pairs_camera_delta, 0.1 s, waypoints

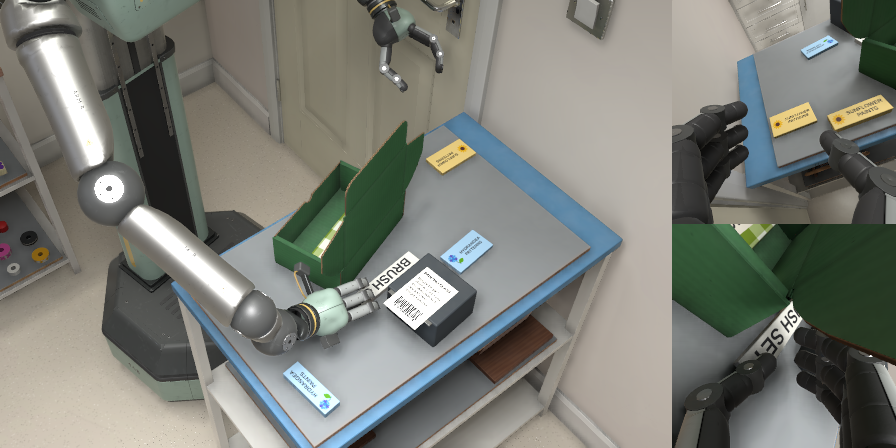R 41 140 1565, 61 -15 78, 68 -41 -61, 16, tips 0 -16 144, 23 18 147, 0 18 147, -23 18 146. L 173 -310 1774, 48 87 -6, -87 49 8, 66, tips 0 43 145, 23 -41 147, 0 -41 147, -23 -41 147. Base. Camera 2137, 0 -63 -78

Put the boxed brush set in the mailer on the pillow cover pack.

R: position x=-8 y=+7 z=+0 rotation rx=+0.2 ry=-0.1 rz=+1.0 grip=+13 thumb thumb_x=+0 thumb_y=-14 thumb_z=+4 index index_x=+0 index_y=+0 index_z=+0 middle middle_x=+0 middle_y=+0 middle_z=+0 ring ring_x=+0 ring_y=+1 ring_z=+0 | L: position x=+0 y=+0 z=+0 rotation rx=+0.1 ry=+0.3 rz=-0.4 grip=+1 thumb thumb_x=+0 thumb_y=-1 thumb_z=+0 index index_x=+0 index_y=+0 index_z=+0 middle middle_x=+0 middle_y=+0 middle_z=+0 ring ring_x=+0 ring_y=+0 ring_z=+0 | base forward=+0 left=+0 turn_left=+0.0
